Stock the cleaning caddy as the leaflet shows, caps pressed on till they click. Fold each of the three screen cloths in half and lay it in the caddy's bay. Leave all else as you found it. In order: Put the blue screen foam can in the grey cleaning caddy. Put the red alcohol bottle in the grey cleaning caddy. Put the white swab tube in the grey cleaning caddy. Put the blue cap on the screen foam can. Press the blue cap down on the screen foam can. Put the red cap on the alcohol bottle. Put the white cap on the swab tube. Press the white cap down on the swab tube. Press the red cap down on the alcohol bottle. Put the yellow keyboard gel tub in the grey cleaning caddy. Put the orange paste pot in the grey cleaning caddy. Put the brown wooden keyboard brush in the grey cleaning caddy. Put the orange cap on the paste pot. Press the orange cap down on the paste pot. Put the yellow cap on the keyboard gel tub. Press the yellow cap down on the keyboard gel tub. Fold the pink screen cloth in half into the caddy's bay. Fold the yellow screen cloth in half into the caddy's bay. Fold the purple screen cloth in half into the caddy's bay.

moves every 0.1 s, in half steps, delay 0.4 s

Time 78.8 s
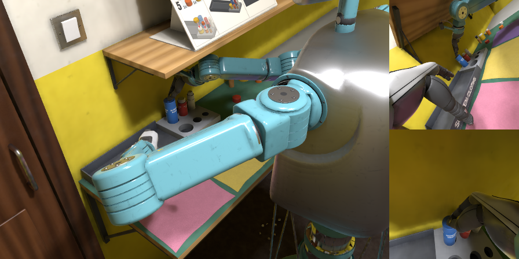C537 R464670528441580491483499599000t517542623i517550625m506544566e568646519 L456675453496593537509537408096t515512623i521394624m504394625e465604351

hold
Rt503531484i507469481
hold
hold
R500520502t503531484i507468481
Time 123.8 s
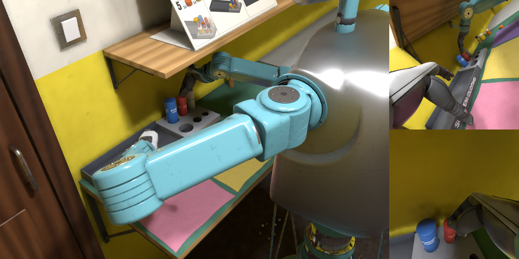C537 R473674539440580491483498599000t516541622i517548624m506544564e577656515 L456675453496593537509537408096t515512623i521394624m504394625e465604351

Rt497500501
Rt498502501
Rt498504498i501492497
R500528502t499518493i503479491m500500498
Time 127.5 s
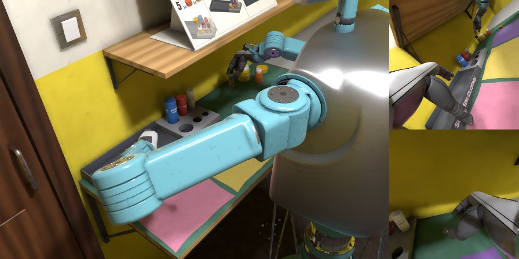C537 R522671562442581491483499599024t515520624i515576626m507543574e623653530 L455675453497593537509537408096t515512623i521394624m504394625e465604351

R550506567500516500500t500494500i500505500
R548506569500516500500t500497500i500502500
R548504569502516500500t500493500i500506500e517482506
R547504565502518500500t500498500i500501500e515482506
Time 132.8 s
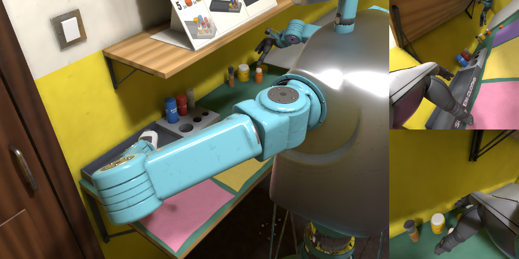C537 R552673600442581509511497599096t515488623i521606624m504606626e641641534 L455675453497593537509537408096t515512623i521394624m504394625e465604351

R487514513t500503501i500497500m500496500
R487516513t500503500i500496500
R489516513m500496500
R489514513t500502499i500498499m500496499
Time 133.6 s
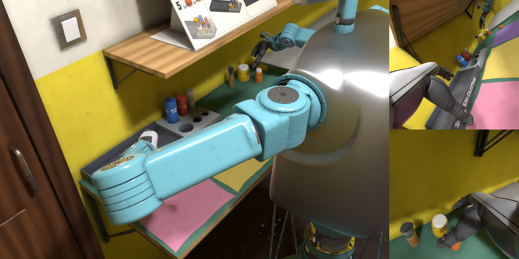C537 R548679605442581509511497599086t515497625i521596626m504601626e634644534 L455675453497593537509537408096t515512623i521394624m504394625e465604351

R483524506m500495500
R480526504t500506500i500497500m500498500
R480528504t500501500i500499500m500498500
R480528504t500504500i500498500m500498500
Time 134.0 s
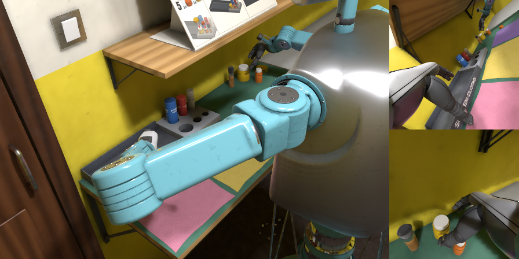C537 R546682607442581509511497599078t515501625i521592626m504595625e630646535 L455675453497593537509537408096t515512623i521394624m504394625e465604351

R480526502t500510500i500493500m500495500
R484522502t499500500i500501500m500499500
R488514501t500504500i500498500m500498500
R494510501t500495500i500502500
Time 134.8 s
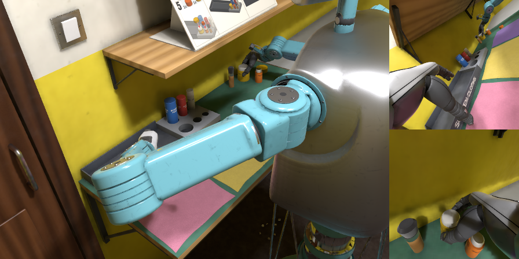C537 R538692609442581509511497599064t515509625i521587626m504588625e620650533 L455675453497593537509537408096t515512623i521394624m504394625e465604351

hold
R502498502t500501500i500499500m500497500
Rt500503500i500497500m500495500
Rm500495500
Rt500504500i500496500m500495500
Rt500503500i500496500m500495500
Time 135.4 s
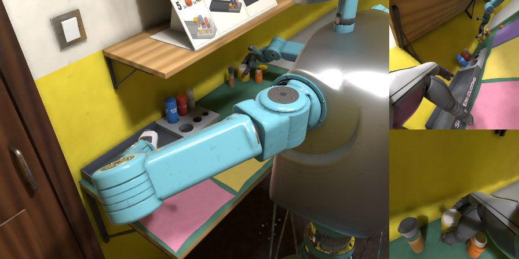C537 R538693609442581509511497599066t515506625i521587626m504587625e619651533 L455675453497593537509537408096t515512623i521394624m504394625e465604351

Rt500503500i500496500m500495500
Rt500503500i500496500m500495500
Rt500504500i500495500m500495500
Rt500504500i500495500m500501500
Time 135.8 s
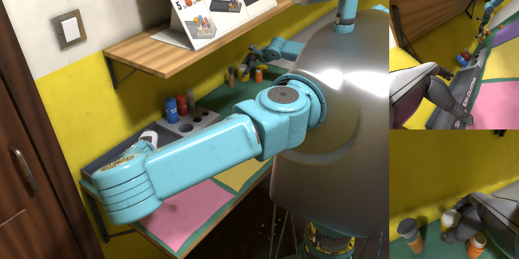C537 R538692609442581509511497599058t515510625i521584626m504582625e619651533 L455675453497593537509537408096t515512623i521394624m504394625e465604351

Rt500504500i500495500m500501500
Rt500499500i500494500
Rt500502500i500497500m500498500
Rt500508499i500495499m500496499
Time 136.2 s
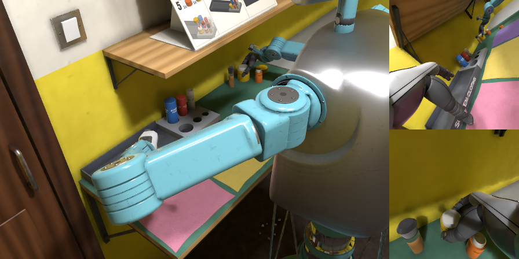C537 R538692609442581509511497599050t515513625i521579626m504576625e619651533 L455675453497593537509537408096t515512623i521394624m504394625e465604351

Rt501514498i500493498m500495499
Rt501514498i500492498m500496499
Rt501514498i500490498m500494499
hold
hold
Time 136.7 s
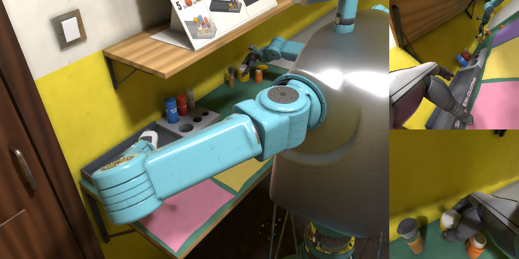C537 R538692609442581509511497599047t515514625i521576626m504576625e619651533 L455675453497593537509537408096t515512623i521394624m504394625e465604351

R500494500
R500486498
R502474498
R502464496e513486511
R503454490
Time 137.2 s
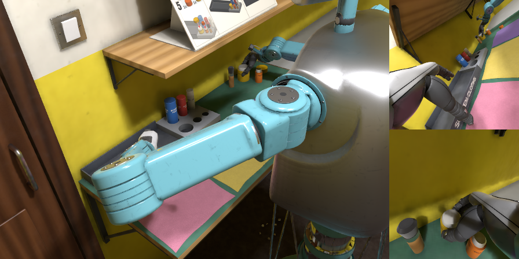C537 R538692609442581509511497599046t515515624i521575625m504576625e619651533 L455675453497593537509537408096t515512623i521394624m504394625e465604351

R504452483
R507456471
R508460461
R506466449
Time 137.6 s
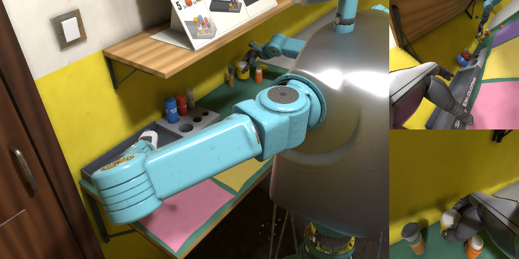C537 R538688609442581509511497599046t515514624i521575625m504575625e621649534 L455675453497593537509537408096t515512623i521394624m504394625e465604351

R507474439
R506486427
R503492419
R495498414e518512480
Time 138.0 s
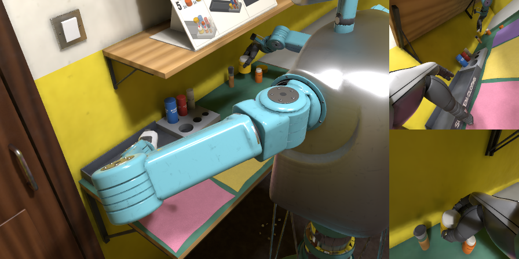C537 R540678603442581509511497599046t515514624i521575625m504575625e626647535 L455675453497593537509537408096t515512623i521394624m504394625e465604351

R486502413e506518481
R475504414e488526479
R461506416e469534477
R447506419e449536477
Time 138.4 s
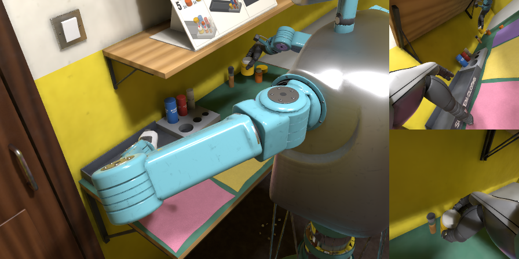C537 R541675589442581509511497599046t515514624i521575625m504575625e633649531 L455675453497593537509537408096t515512623i521394624m504394625e465604351

R439508422e437538477
R435508423500500498500e431536475
R435506423e428530472
R435506423e428526468
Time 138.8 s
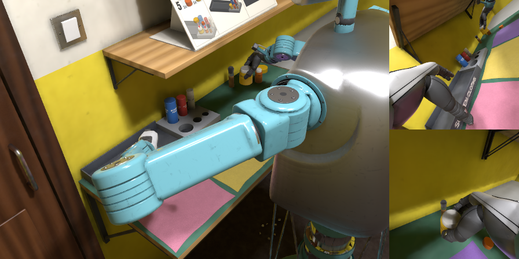C537 R536675571442581509511497599046t515514624i521575625m504575625e631654527 L455675453497593537509537408096t515512623i521394624m504394625e465604351

R435508423e428524466
R435508423e428520464
R435506423498498498500e427516462
R435508425e429510459
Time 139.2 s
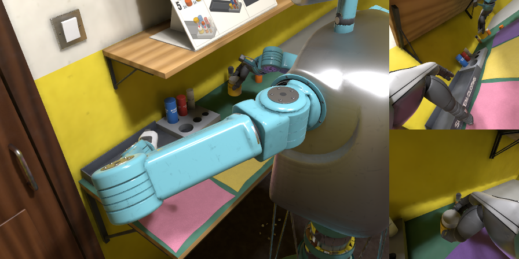C537 R522677554443581509511497599046t515514624i521575625m504575625e617662521 L455675453497593537509537408096t515512623i521394624m504394625e465604351

R434508429e431506459
R433506435e431500461
R431506443500500500500e432496463
R432504451e434490465
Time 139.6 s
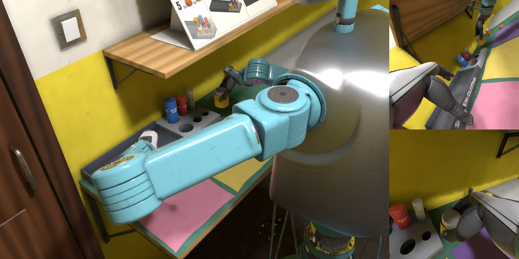C537 R509679538443582509511497599046t515514624i521575625m504575625e602666514 L455675453497593537509537408096t515512623i521394624m504394625e465604351

R433506457e438486469
R438506465e445482472
R445506472e450478485
R458506480e460476502
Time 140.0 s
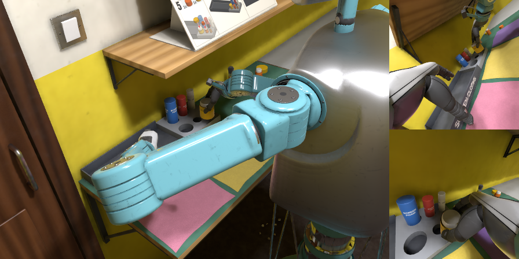C537 R494680524443582508511498599046t515514624i521575625m504575625e587666506 L455675453496593537509537408096t515512623i521394624m504394625e465604351

R470506487e471478513
R481504492e481484512
R489502495e489488509
R496502498e495494507
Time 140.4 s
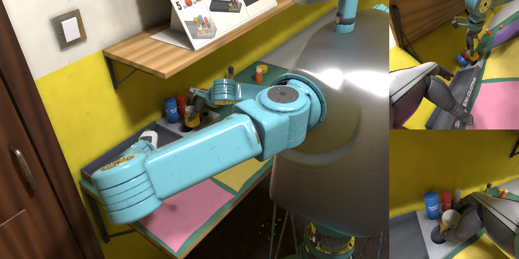C537 R481682517443582509511497599046t515514624i521575625m504575625e575663500 L455675453496593537509537408096t515512623i521394624m504394625e465604351

hold
hold
hold
R500500500
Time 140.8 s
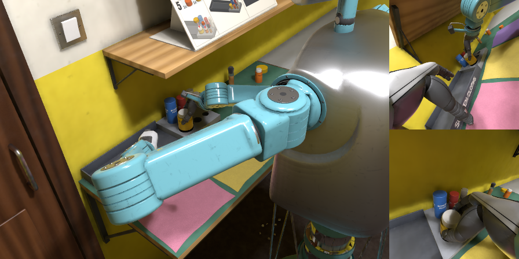C537 R476683515443582508511497599046t515514624i521575625m504575625e570659502 L455675453497593537509537408096t515512623i521394624m504394625e465604351

R500502502
R500506502
R500506504
R500506504
R502504502
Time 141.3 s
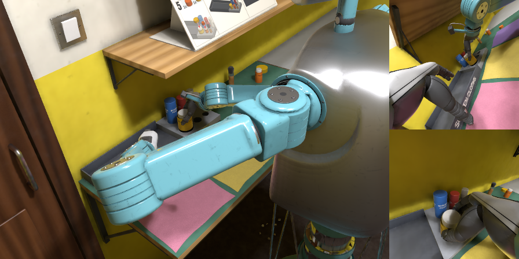C537 R476683515443582508511498599046t515514624i521575625m504575625e570659503 L455675453497593537509537408096t515512623i521394624m504394625e465604351

hold
R500500500
hold
hold
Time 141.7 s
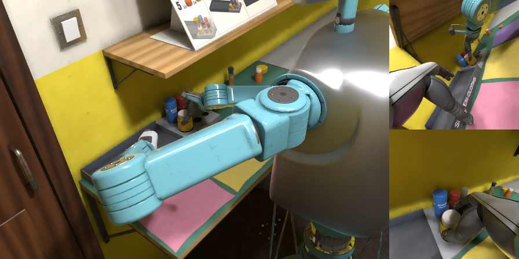C537 R476684515443582508511498599046t515514624i521575625m504575625e571659503 L455675453497593537509537408096t515512623i521394624m504394625e465604351

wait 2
R500502500t502514498i499491499
R500504498
R500506498
R500510498
R500514500
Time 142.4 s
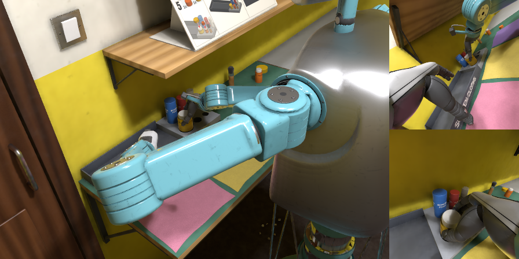C537 R476685516443582508511498599046t515514624i521575625m504575625e571659503 L455675453497593537509537408096t515512623i521394624m504394625e465604351

R500516500
R500516500
R500516500
R500512500
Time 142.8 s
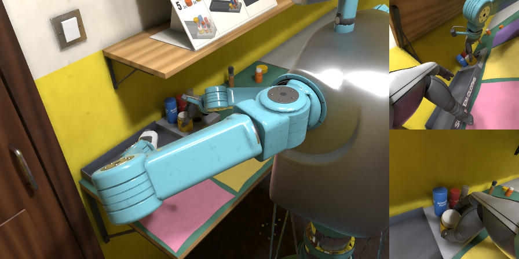C537 R476686515443582508511498599046t516515624i521576625m504575625e571659502 L455675453497593537509537408096t515512623i521394624m504394625e465604351

R500508500
R500506500
hold
Rt500514498
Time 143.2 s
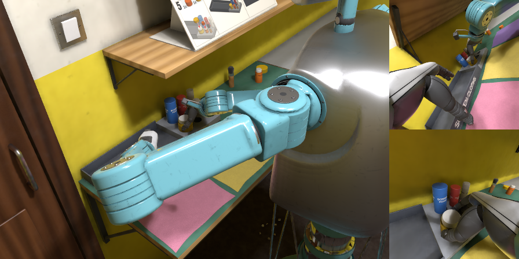C537 R476690515443582508511498599046t516515624i520576625m504575625e571660502 L455675453497593537509537408096t515512623i521394624m504394625e465604351

hold
hold
Rt500507499i500495499m500497499
Rt501500500i500500501m500499500
R500500500t500499500i500501500m500501500
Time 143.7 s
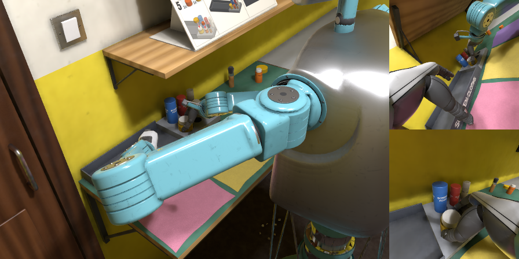C537 R476691515443582508511497599046t516514624i521575625m504575625e572660501 L455675453497593537509537408096t515512623i521394624m504394625e465604351

Rt500499500i500502500m500502500
R500500500t500499500i500502499m500503500
Rt500498500i500503500m500503500
Rt499492500i500509500m500509500
Rt499494500
Rt499497500
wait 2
